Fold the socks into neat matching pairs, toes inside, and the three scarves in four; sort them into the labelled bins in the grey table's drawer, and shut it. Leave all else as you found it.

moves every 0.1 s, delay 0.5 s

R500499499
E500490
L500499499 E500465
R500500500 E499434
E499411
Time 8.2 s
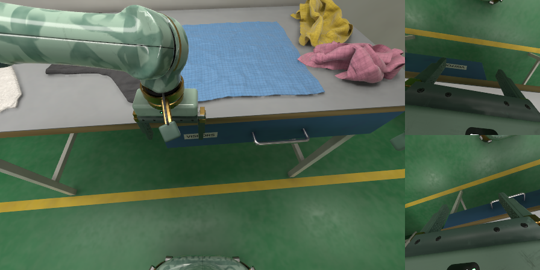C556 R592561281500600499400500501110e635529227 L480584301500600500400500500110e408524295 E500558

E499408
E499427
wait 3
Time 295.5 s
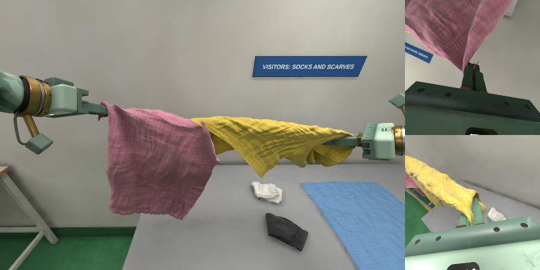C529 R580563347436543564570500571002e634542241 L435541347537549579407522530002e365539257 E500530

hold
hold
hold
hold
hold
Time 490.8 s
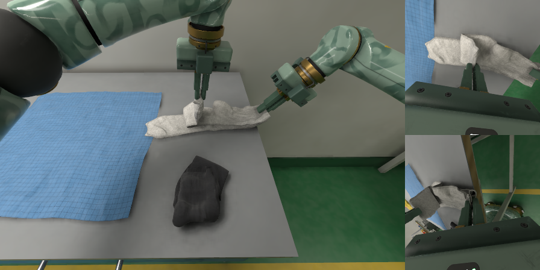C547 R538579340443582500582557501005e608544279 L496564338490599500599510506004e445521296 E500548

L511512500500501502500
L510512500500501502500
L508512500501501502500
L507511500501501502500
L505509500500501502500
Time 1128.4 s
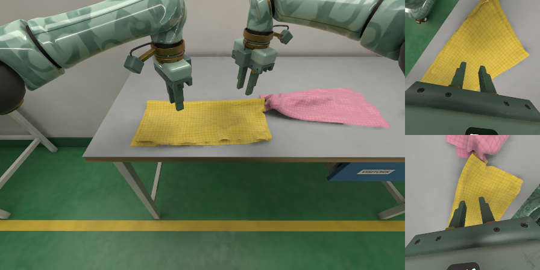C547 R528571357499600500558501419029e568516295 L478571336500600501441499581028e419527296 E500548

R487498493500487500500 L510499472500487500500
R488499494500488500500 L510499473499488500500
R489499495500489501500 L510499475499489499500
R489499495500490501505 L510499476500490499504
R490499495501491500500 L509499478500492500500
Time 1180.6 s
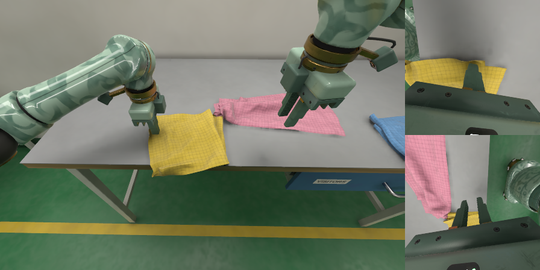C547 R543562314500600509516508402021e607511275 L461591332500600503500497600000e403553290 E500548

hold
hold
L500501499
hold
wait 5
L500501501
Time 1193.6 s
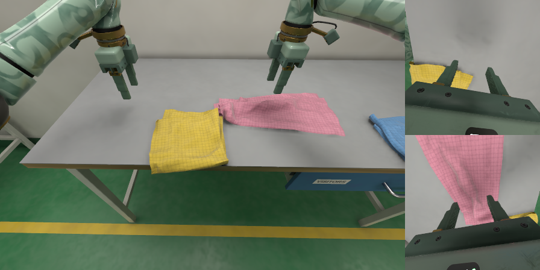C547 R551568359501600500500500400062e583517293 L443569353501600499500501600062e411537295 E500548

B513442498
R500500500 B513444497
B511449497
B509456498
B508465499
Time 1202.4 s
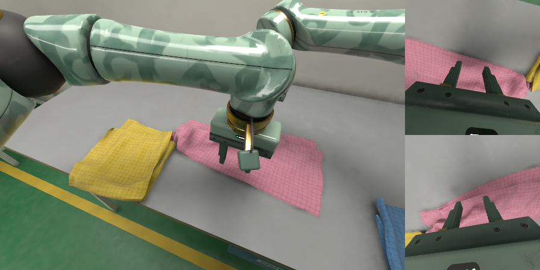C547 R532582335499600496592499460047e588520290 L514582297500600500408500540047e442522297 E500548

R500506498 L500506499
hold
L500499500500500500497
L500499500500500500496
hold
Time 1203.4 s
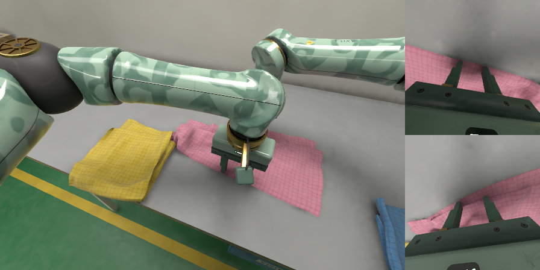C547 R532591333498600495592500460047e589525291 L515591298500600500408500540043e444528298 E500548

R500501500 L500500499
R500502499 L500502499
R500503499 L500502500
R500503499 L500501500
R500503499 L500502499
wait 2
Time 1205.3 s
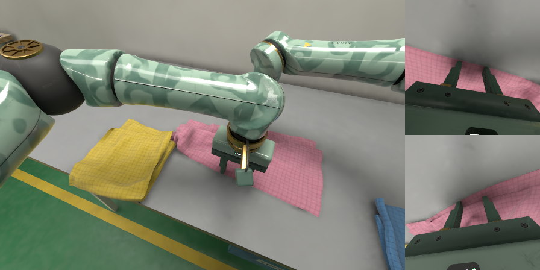C547 R532592334499600495591499460044e588526292 L515592298500600500408500540046e444529298 E500548

R503503506
R503503506
R503503506
R503503506
R502503506
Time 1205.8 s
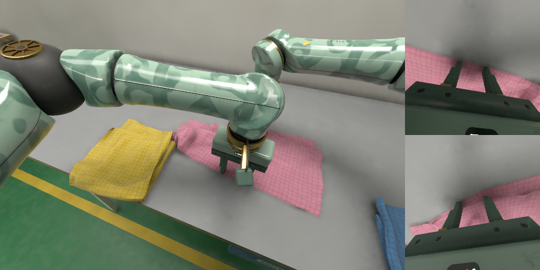C547 R533592337499600495591499459047e588526292 L515592298500600500409500540046e444529298 E500548

R503503506
R503503506
R503503506
R502503505
R502503503
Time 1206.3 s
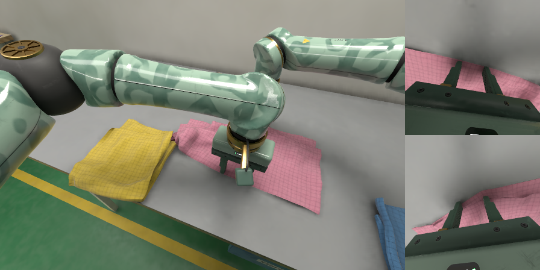C547 R534592340499600495591499459047e586526293 L515592298500600500408500540046e444529298 E500548

hold
hold
hold
R501498501
R501497501
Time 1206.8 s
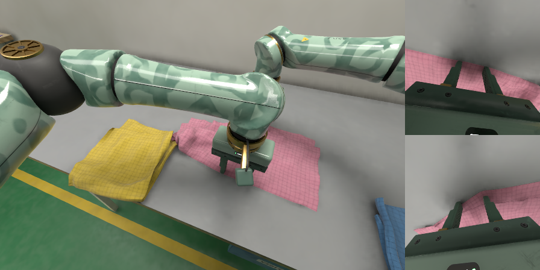C547 R535592342498600494591499459047e586527293 L515592298500600500408500540046e444529298 E500548

R499498498504498499500
R498499496507497498500
R499501496506498499500
R500503498503499500500
R500502500501499500500
R499501500
hold
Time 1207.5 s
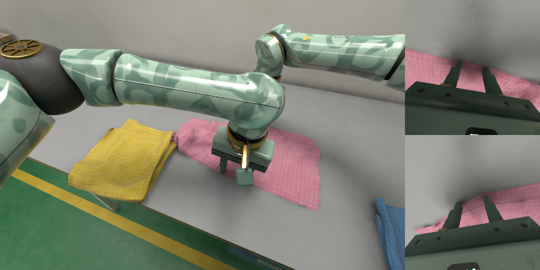C547 R535591342500600498592500461047e587525292 L515592298500600500408500540046e444529298 E500548

hold
hold
R500502500
L500503499
R500503500
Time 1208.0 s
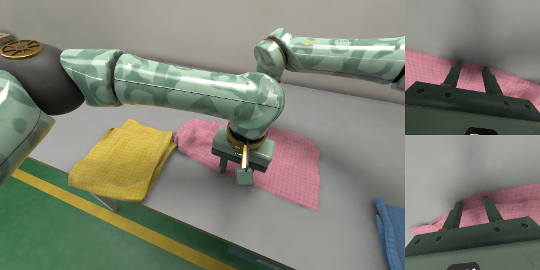C547 R535592341500600503593501463047e588526292 L515592298500600500408500540046e444529298 E500548

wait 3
R500504500
R500503500500500500494 L500502499500500500493
hold
hold
R499503500 L499503500
R499503500500500501495 L499503500499500500496
hold
R500504500501500501495 L500502499499500500494
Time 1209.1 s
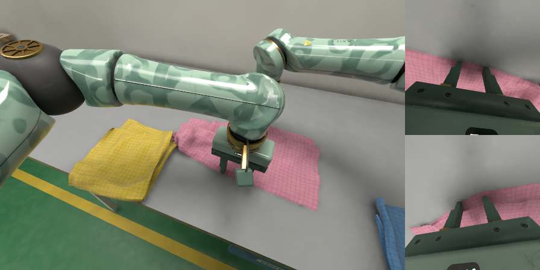C547 R535592341501600502593500463041e588526292 L515592298500600501408499540039e444529298 E500548

hold
R499503500500500500495 L500503500500500500495
hold
R499503500500500501495 L500503500499500500495
hold
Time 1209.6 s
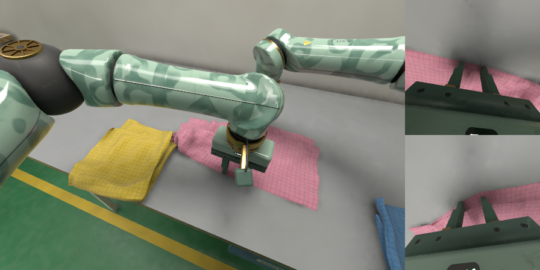C547 R535592341501600502593500463032e588526292 L515592298500600500408500540030e444529298 E500548

R500503500500500500495 L500502499500500500494
hold
R499504500500500501495 L500503500500500499495
hold
R500503500 L500503499499500500500
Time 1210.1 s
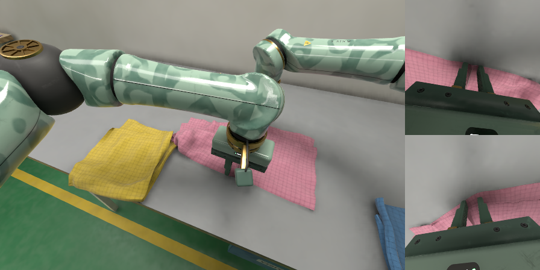C547 R535592341501600502593500463023e588526292 L515592298500600500408500540021e444529298 E500548

hold
hold
R499503500500500500486 L500503499500500500494
L500503499500500500494
hold
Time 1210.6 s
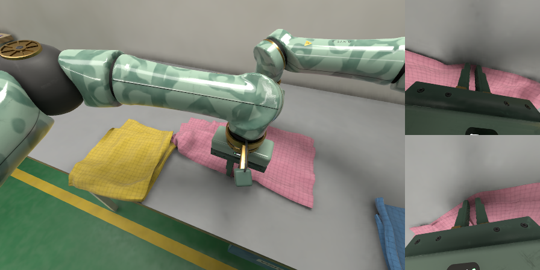C547 R535592341500600502593500463014e588526292 L515592298500600501408500540012e444529298 E500548

hold
hold
hold
hold
R500498500
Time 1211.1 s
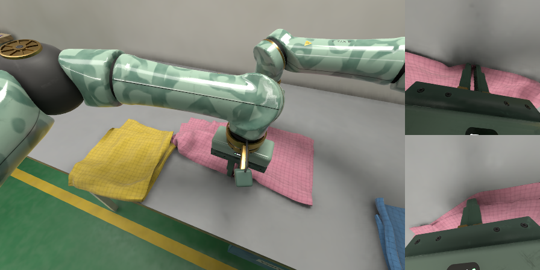C547 R535592341500600502593500463000e588526292 L515592298500600501408499540008e444529298 E500548

R500495500500499500510
R500494501500498500507
R500494501500496500505
R501496501499494501500
R502497502499491501510
R502498503499489501500
R502499503498489500510
R501500501498490500500
R500501500499491501507
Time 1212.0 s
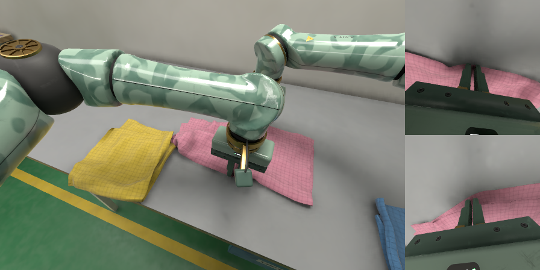C547 R535590341500600502594500467013e588524291 L515592298500600501408500540008e444528298 E500548

R500502500499492501500
R500503500499494501500
R500502499500497500500
hold
hold
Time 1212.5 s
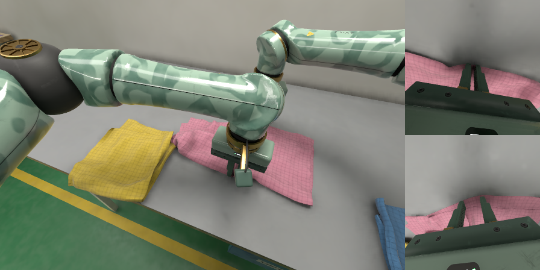C547 R536589343499600498599501486040e587524292 L515592298500600501408500540008e444528298 E500548

hold
hold
hold
hold
hold
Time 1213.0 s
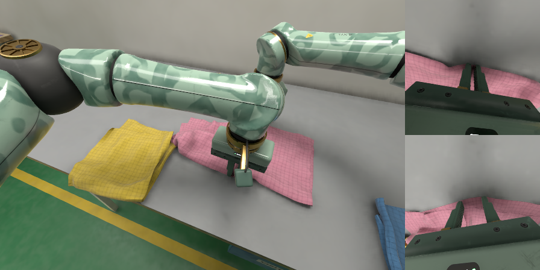C547 R536590342499600497600501493040e587525292 L515592298500600501408500540008e444528298 E500548

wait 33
R500501499
R500502499501500499500
R500503498502500499500
R500503498502500499500
hold
hold
hold
hold
R500501500
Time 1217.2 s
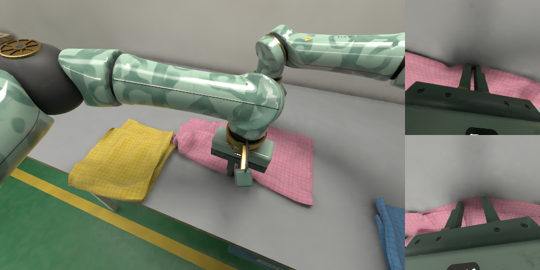C547 R536591342500600500600500493040e587525292 L515592298500600501408500540008e444528298 E500548

R500503499
R500504499
R500504500
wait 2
R500504499500500501500
hold
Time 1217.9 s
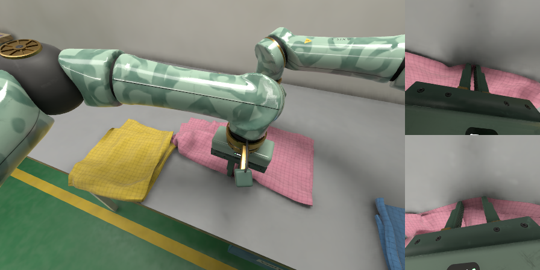C547 R536592342500600500600500493040e587525292 L515592298500600501408500540008e444529298 E500548

R500503499
R500503499500500501496
hold
hold
hold
R500503500499500501496
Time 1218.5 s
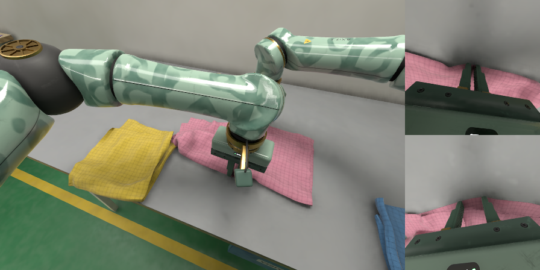C547 R536592342501600500600499493040e587525292 L515592298500600501408500540008e444529298 E500548

hold
R499503500500500500496
hold
R499503499500500501495
hold
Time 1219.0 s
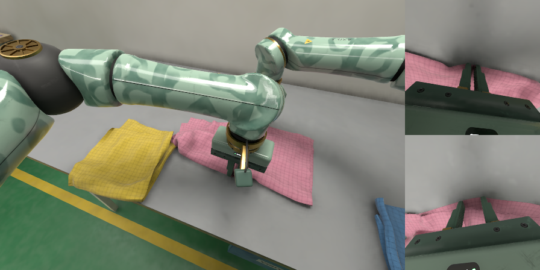C547 R536592342500600500600500493033e588525292 L515592298500600501408499540008e444529298 E500548

R499503499500500501496
hold
R499503500500500501495
hold
R499503500500500501494
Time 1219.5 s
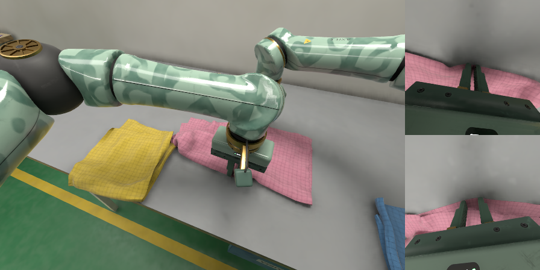C547 R536592342501600500600499493025e588525292 L515592298500600501408499540008e444529298 E500548

R498503500500499501496
hold
hold
hold
hold
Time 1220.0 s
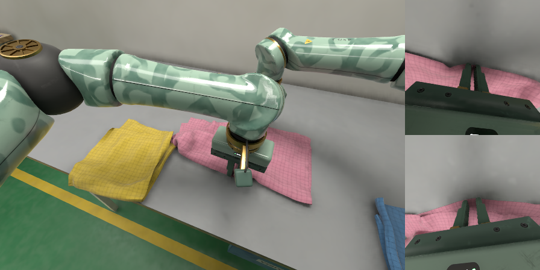C547 R536592342500600500600500493012e588525292 L515592298500600501408499540008e444529298 E500548

R499503500500500500486
hold
hold
hold
hold
hold
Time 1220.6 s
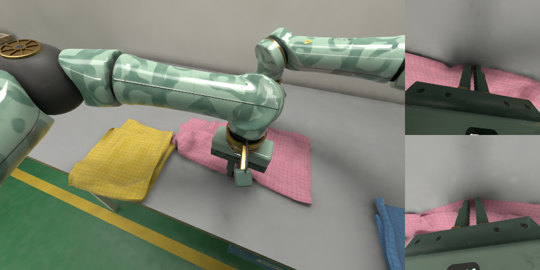C547 R536592342501600500600499493000e587525292 L515592298500600501408499540008e444529298 E500548

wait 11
R500498500
R499496500500500501510
R499495500500503501508
R498496499499505500508
R496497500499507499500
R494498501499509499512
R494499501500509499500
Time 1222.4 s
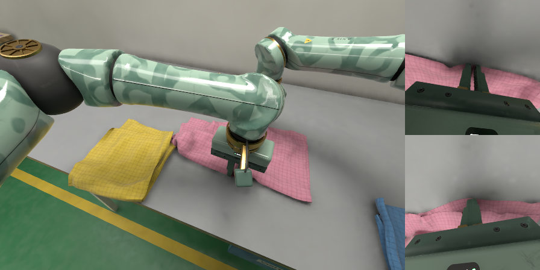C547 R536591342500600500600500493009e588525292 L515592298500600501408500540008e444528298 E500548

R496500500500507500513
R499502500500504500500
R500503500
hold
hold
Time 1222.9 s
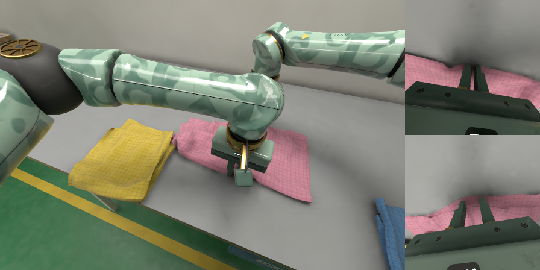C547 R534590342501600499598499479029e585524293 L515592298500600501408500540008e444528298 E500548

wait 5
R498497500
R496495499
R495496499499498500500
R494498500498496500500
R494499500498493500500
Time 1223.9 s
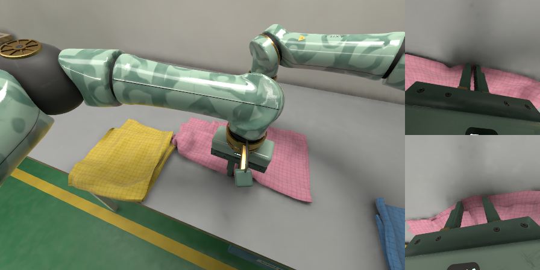C547 R533591342501600499597499476042e585525293 L515592298500600501408500540008e444528298 E500548

R494500499498490500500
R494500499498489500500
R494500500497490500500
R497500500498492500500
R498501499499494500500
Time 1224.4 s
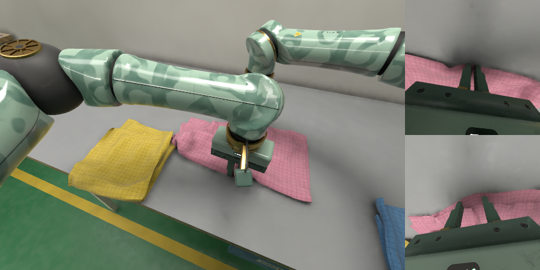C547 R530589342501600497598498482042e582524294 L515592298500600501408500540008e444528298 E500548

R499504499499496500500
R500506500
R501504500
hold
hold
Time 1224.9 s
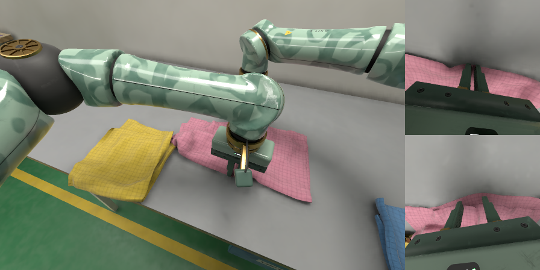C547 R528589342502600493600498499042e578524295 L515592298500600501408500540008e444528298 E500548

hold
R500500500
R500501500
R500502500
R500503500
R500503500
R500504500
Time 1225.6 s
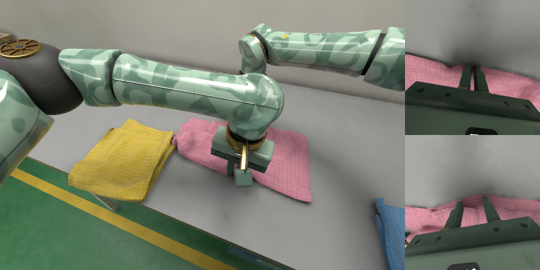C547 R528591342502600493600498500042e578525295 L515592298500600501408500540008e444528298 E500548

hold
R500503500
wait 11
R500503500500500500493
hold
hold
hold
R500504499500500500497
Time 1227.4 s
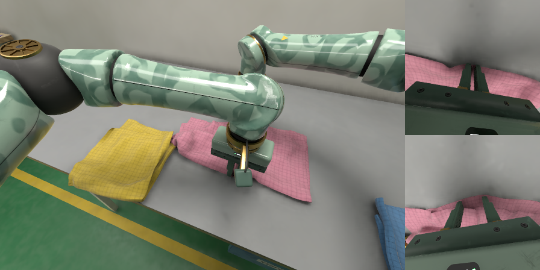C547 R528592342503600493600497500042e578525296 L515592298500600501408499540008e444529298 E500548

hold
R500503499499500500494
hold
R501504500499500500496
hold
R500503499500500500495
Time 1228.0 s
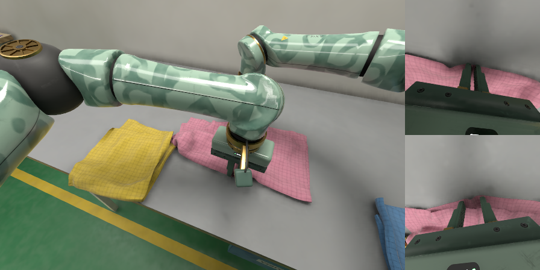C547 R528592342503600494600497500033e578525295 L515592298500600501408500540008e444529298 E500548

hold
R500504500500500500495
hold
R501503499499500500495
hold
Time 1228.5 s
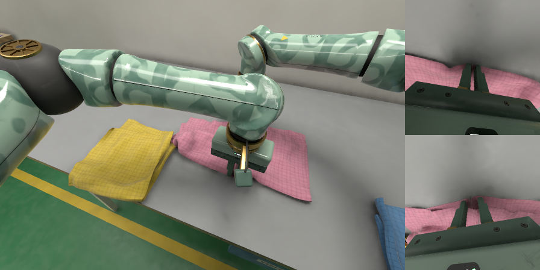C547 R528592342503600493600497500020e578525295 L515592298500600501408500540008e444529298 E500548

hold
hold
R500504499500500500494
R500504499500500500494
hold
